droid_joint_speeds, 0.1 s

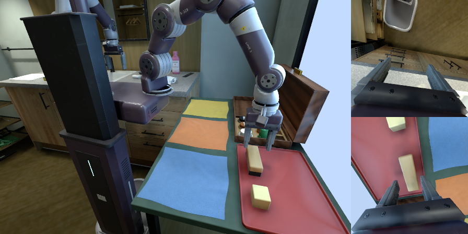R joints 102 28 30 90 1 32 -106, -22 -586 87, 1 -1 -100, -5 100 -1, 57. L joints 6 -11 18 125 0 49 0, 306 214 256, -1 1 -100, -10 100 1, 94. Torso joints 700. Base. Camera -540 -509 431, 82 34 -45, 36 -93 -4

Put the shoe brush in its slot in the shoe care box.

[0.02, 0.22, 0.10, -0.08, 0.00, -0.24, -0.02, 0.39, 0.01, 0.00, 0.00, 0.00, 0.00, 0.00, -0.01, 0.00, 0.000, 0.000, 0.000, 0.00]
